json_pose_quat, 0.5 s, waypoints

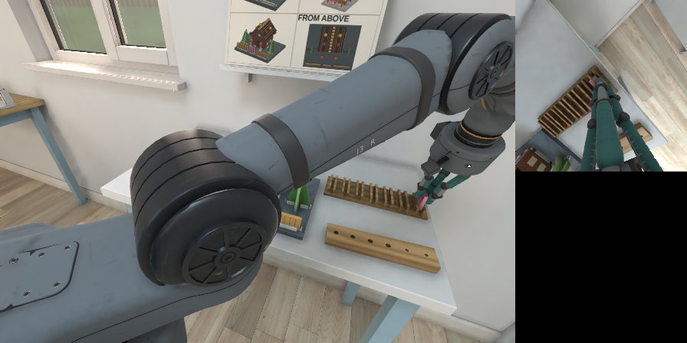R 635 -446 870, 29 0 -96, 0 -100 0, 14. Base. Camera 48 -207 1248, 77 29 -56, 36 -93 1
{"arm": {"position": [0.635, -0.446, 0.870], "rotation": [0.001, 0.989, -0.002, 0.149], "gripper": 0.014}, "base": [0.000, 0.000, 0.000]}

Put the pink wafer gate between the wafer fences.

{"arm": {"position": [0.615, -0.418, 0.937], "rotation": [-0.012, 0.986, 0.080, 0.147], "gripper": 0.011}}
